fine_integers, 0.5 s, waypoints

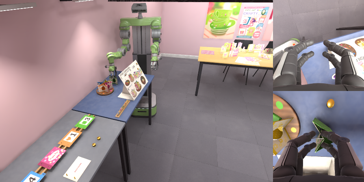R 539 -295 95, 0 1 -100, -98 22 0, 12, tips 18 -14 146, 18 14 146, -18 14 146, -18 -14 146. L 407 187 138, 33 2 -94, 84 -46 28, 24, tips 19 20 147, 18 -20 146, -18 -20 146, -18 20 146. Base. Camera 2215 178 952, -84 -11 -53, -10 99 -4
53898,-29464,9506,-19629,24492,68,1210,1844,-1432,14649,1842,1378,14606,-1842,1387,14610,-1842,-1423,14626,40750,18680,13784,25192,15427,4412,2388,1851,1984,14651,1842,-2005,14615,-1842,-2001,14633,-1842,1962,14621,0,0,0

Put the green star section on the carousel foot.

53686,-29357,9253,-19634,24489,75,475,1845,-523,14651,1842,1444,14643,-1842,1461,14647,-1842,-749,14633,40795,18650,13769,25188,15425,4419,2439,1850,2006,14658,1842,-2033,14624,-1842,-2031,14642,-1842,1995,14631,-7,23,0
